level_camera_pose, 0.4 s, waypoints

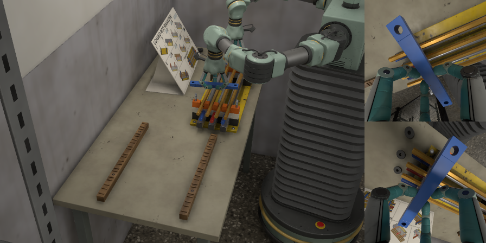R 236 968 1891, 0 100 0, -28 0 -96, 26, tips 0 -25 132, 16 11 131, -16 11 131. L 128 962 1576, 1 100 7, 15 -7 99, 25, tips 0 25 133, 13 -10 132, -16 -11 131. Base. Camera 1119, 0 58 81, 100 0 0
R559742723500600500472500404026t500500500i500500500m500500500 L532740644501600507515493599025t500500500i500500500m500500500 B500500500

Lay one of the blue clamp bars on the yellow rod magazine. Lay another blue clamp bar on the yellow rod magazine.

R558744719500600500472500404012t500506498i500494498m500494498 L534744637502600506528493596010t500494497i499507497m501504499
